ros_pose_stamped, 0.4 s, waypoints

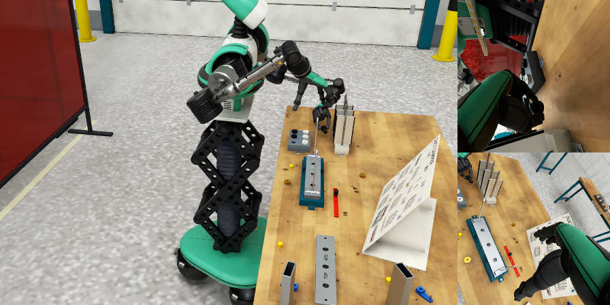R 313 -429 382, -2 0 -100, 82 57 -2, 96, tips 15 -12 123, 21 106 124, 4 106 125, -13 107 122, -28 104 102. L 393 111 48, 21 -70 -69, 96 29 -1, 11, tips 15 -28 124, 15 -63 126, 7 -45 63, -10 -43 56, -22 -41 51. Base. Camera 278 -1919 1012, -14 86 -49, 99 16 0
right_pose: {position: {x: 0.3128, y: -0.4294, z: 0.3821}, orientation: {x: -0.461, y: -0.887, z: 0.006, w: 0.007}}
right_gripper: {position: 0.0960}
right_thumb: {thumb_x: 0.0151, thumb_y: -0.0121, thumb_z: 0.1231}
right_index: {index_x: 0.0211, index_y: 0.1057, index_z: 0.1242}
right_middle: {middle_x: 0.0040, middle_y: 0.1064, middle_z: 0.1253}
right_ring: {ring_x: -0.0125, ring_y: 0.1068, ring_z: 0.1216}
right_little: {little_x: -0.0281, little_y: 0.1044, little_z: 0.1022}
left_pose: {position: {x: 0.3928, y: 0.1110, z: 0.0478}, orientation: {x: 0.546, y: 0.738, z: -0.238, w: 0.316}}
left_gripper: {position: 0.0110}
left_thumb: {thumb_x: 0.0152, thumb_y: -0.0282, thumb_z: 0.1245}
left_index: {index_x: 0.0155, index_y: -0.0632, index_z: 0.1259}
left_middle: {middle_x: 0.0068, middle_y: -0.0451, middle_z: 0.0631}
left_ring: {ring_x: -0.0102, ring_y: -0.0428, ring_z: 0.0561}
left_little: {little_x: -0.0217, little_y: -0.0414, little_z: 0.0512}
base: {forward: 0.0000, left: 0.0000, turn_left: 0.000}

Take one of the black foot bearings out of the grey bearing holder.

right_thumb: {thumb_x: 0.0149, thumb_y: -0.0120, thumb_z: 0.1231}
right_index: {index_x: 0.0211, index_y: 0.1056, index_z: 0.1243}
right_middle: {middle_x: 0.0039, middle_y: 0.1063, middle_z: 0.1253}
right_ring: {ring_x: -0.0126, ring_y: 0.1067, ring_z: 0.1216}
right_little: {little_x: -0.0282, little_y: 0.1043, little_z: 0.1022}
left_pose: {position: {x: 0.3791, y: 0.1114, z: 0.0683}, orientation: {x: 0.546, y: 0.738, z: -0.240, w: 0.316}}
left_gripper: {position: 0.0000}
left_thumb: {thumb_x: 0.0161, thumb_y: -0.0406, thumb_z: 0.1215}
left_index: {index_x: 0.0172, index_y: -0.0510, index_z: 0.1225}
left_middle: {middle_x: 0.0067, middle_y: -0.0446, middle_z: 0.0631}
left_ring: {ring_x: -0.0104, ring_y: -0.0428, ring_z: 0.0560}
left_little: {little_x: -0.0212, little_y: -0.0412, little_z: 0.0518}
base: {forward: 0.0001, left: 0.0001, turn_left: 0.000}
